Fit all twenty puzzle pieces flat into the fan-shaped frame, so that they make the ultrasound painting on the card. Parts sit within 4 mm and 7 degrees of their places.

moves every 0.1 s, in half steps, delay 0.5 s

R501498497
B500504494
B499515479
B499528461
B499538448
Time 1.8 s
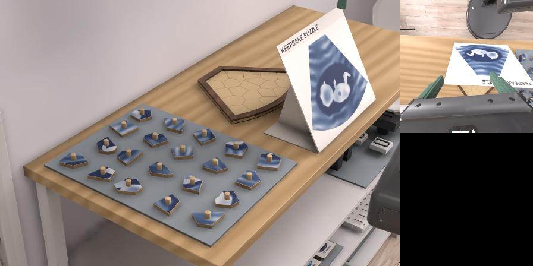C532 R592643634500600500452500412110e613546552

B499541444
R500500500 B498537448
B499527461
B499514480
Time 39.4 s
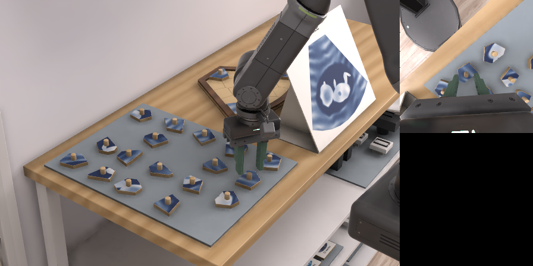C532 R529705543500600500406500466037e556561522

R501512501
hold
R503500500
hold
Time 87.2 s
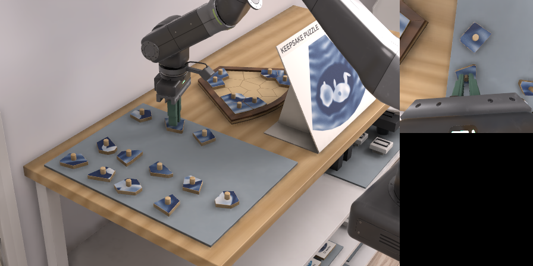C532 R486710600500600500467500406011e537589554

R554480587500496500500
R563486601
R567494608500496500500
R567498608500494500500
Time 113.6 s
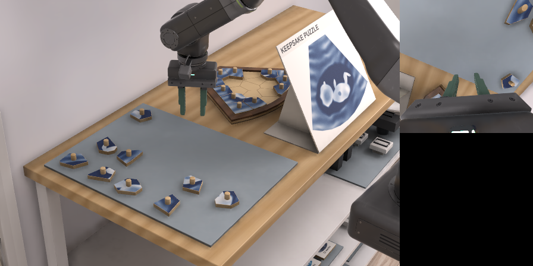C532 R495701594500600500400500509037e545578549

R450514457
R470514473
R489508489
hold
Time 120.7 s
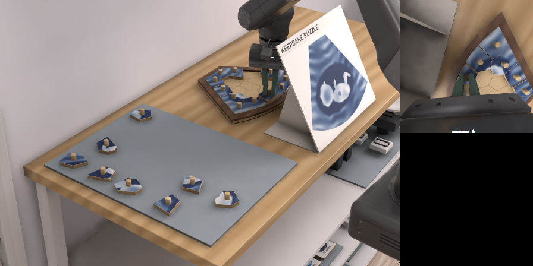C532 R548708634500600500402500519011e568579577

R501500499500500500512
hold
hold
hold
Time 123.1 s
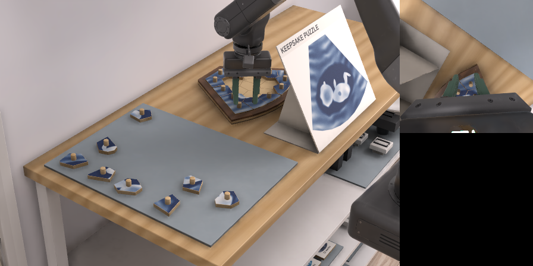C532 R528701608500600500400501493037e561571560

R445500393500472500500
R447498392500472500500
R448498390499472501500
R451498390499472501500
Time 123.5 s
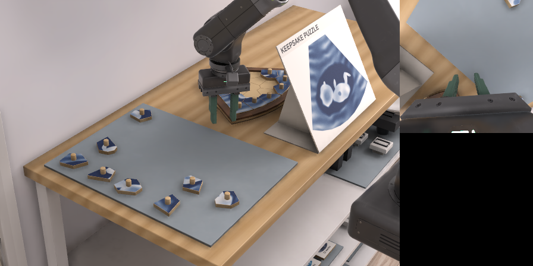C532 R514701586500600500404501473037e554569547

R454500390499472501500
R457502387499474501500
R460504390499474499500
R464508403499476499500
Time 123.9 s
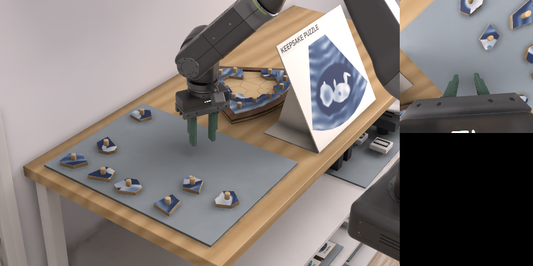C532 R502701562501600501411501454037e549568533

R471512418499480501500
R481514442499486501500
R488514463499490501500
R496508484
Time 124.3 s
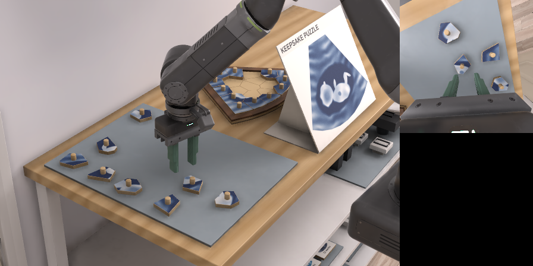C532 R492701538500600501422500437037e545569519

hold
R503498500
hold
hold
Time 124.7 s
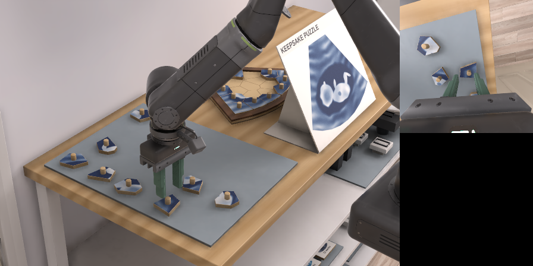C532 R486704523500600501432501427037e541572508

hold
hold
R503498503
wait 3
R503508500
R503516500
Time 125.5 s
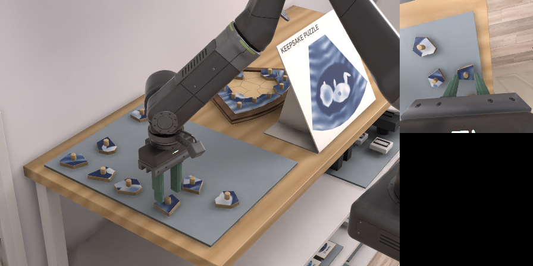C532 R485705521500600500433500426037e540573507

R503520500
R503518500500500500463
R503512500
hold
hold
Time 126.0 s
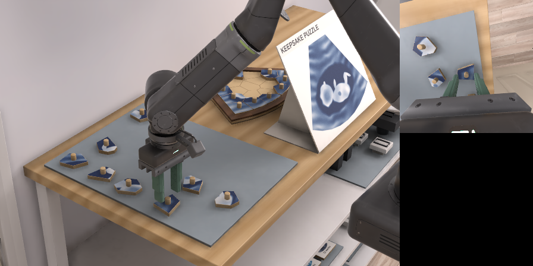C532 R485706522500600500433500426037e540573507

hold
hold
hold
hold
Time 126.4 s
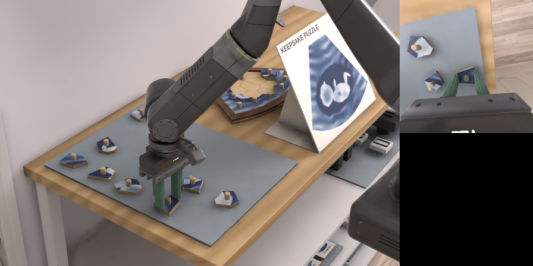C532 R485710522500600500433500426037e537576507

R501486501
R503472503
R507462513500502500500
R512460525500504500500
R520464551500508500500
R530470578500512500500
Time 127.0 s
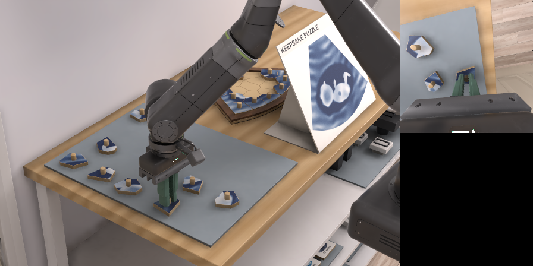C532 R485710522500600500433500426011e537576507

R539480603500514500500
R545488620500518500500
R548494625501520499500
R546496627503518500500
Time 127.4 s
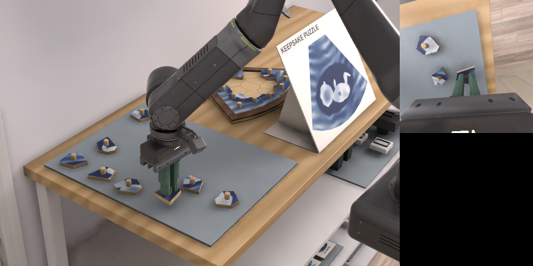C532 R486703524500600500432500427011e542571509

R546498627501518501500
R549498627500520500500
R549498627501520499500
R548500625503518500500
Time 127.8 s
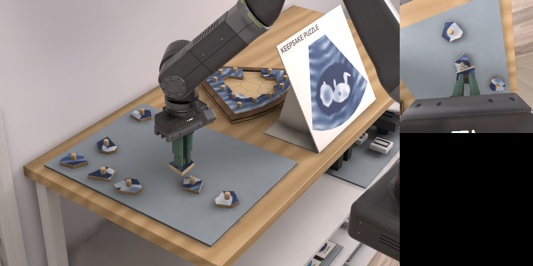C532 R495699548500600499423500436011e547568525

R546500627503518500500
R546498627500518500500
R548498625500518500500
R548500625501520499500
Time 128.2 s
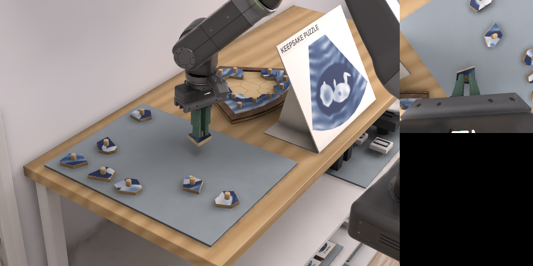C532 R504698572500600499416499446011e550568537

R546498624503520500500
R546498624503518500500
R546498624500518500500
R545500626500518500500
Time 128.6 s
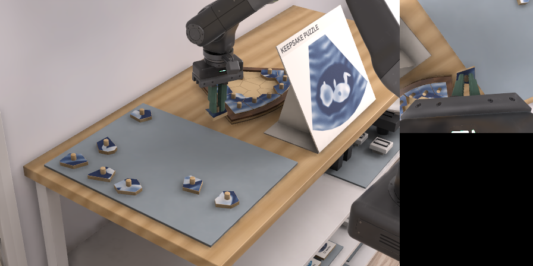C532 R515698603500600499408500460011e556573556

R546502627501520499500
R546504621503518500500
R540508607501516501500
R535510590501514501500
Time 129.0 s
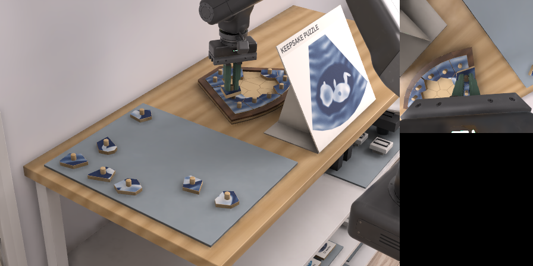C532 R524698630500600500404500473011e560580571

R523514565501510499500
R513514538501506499500
R506508514
R503500503
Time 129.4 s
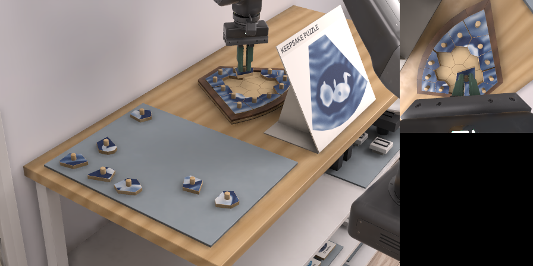C532 R533699654500600500401500485011e564589583

hold
hold
hold
hold
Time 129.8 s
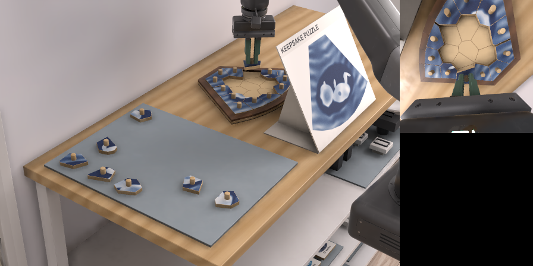C532 R538702669501600499400501493011e566600592

R499498496
R497498494
hold
hold
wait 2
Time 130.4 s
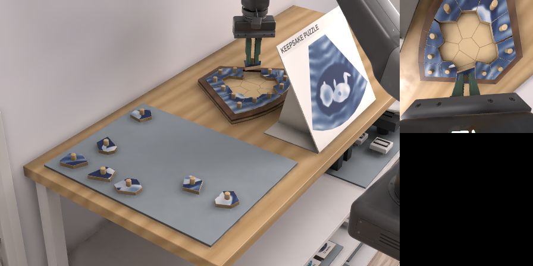C532 R539703670501600500400501493011e566600593

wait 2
R501506496
R501514496
R501518499
R501516499
R500514497
R500512497
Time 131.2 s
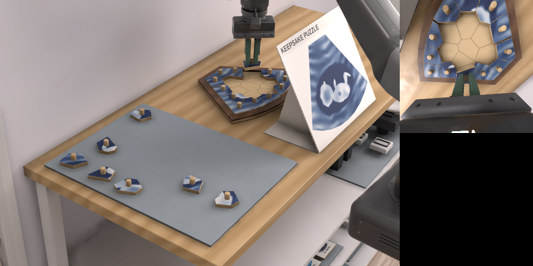C532 R538703669500600500400500493011e566600592

R500508500
R499504501
R499504501
R499504499
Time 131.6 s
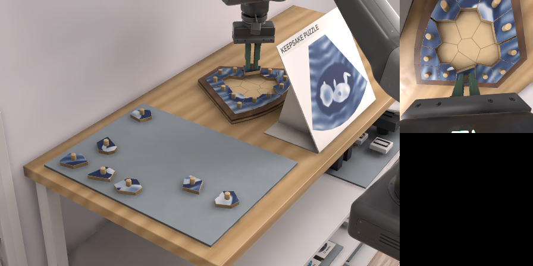C532 R538707669501600500400501493011e566602593

hold
hold
R500498497500500500512
hold
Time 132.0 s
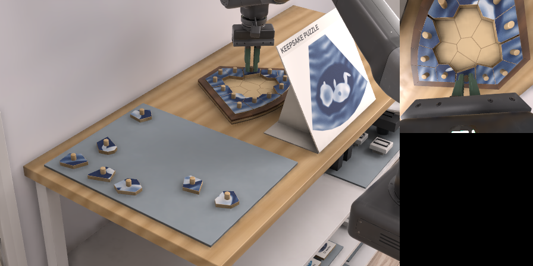C532 R538709670501600500400500493011e565604594

hold
hold
R500498500
hold
hold
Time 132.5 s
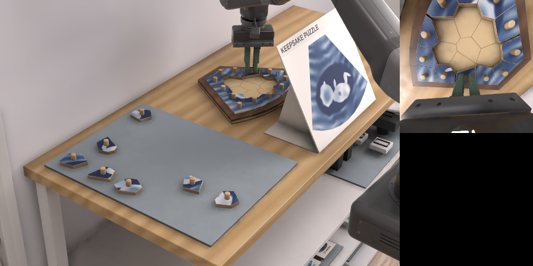C532 R538709670501600500400500493014e565604594

hold
R500486497
R499474496
R493468487
R483472478500498500514
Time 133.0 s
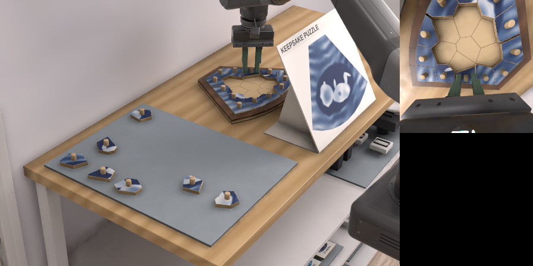C532 R538709670501600500400501493023e565605594

R463474461501494501500
R443478441500490500500
R424484423500486500500
R414492410500484500500
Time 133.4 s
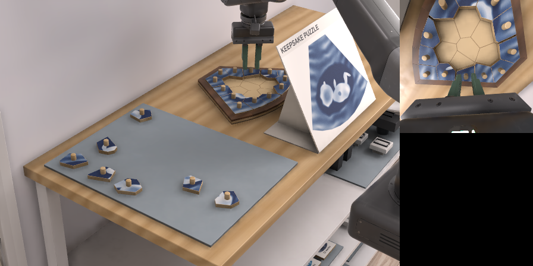C532 R538706670500600500400500493023e565603593

R409494405500482500500
R407496403500482500500
R407498406500484500500
R410500406500484500500
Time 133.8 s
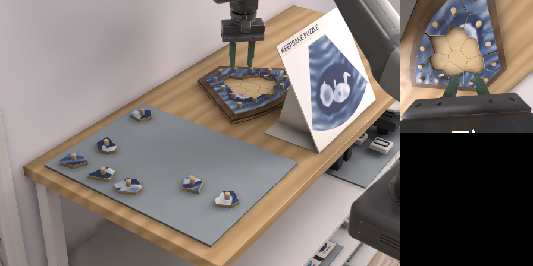C532 R528701660500600500401500488037e562597588

R410498406499482501500
R410498406499482501500
R409498405500484500500
R409500405500484500500
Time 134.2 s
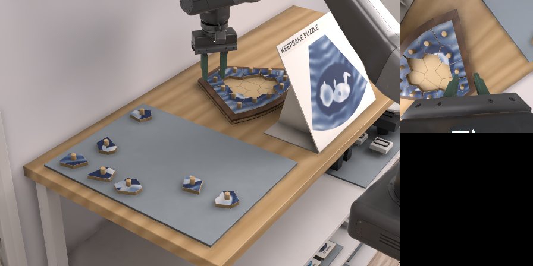C532 R509701640500600500403500475037e552592576

R410498406499482501500
R412498407499482501500
R409498407500484500500
R410500406500484500500
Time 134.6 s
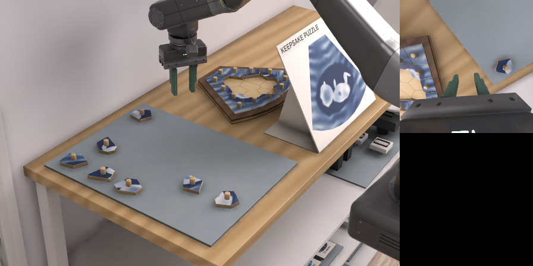C532 R489701620500600500407500463037e543591564

R410500406499484501500
R409498407499482501500
R409500407499482501500
R413504409501484501500
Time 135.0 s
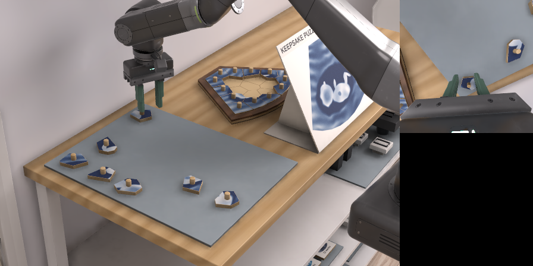C532 R469701600501600500412501452037e533594552

R423508419501486501500
R437512433499488501500
R456514454499492501500
R473514471499494501500
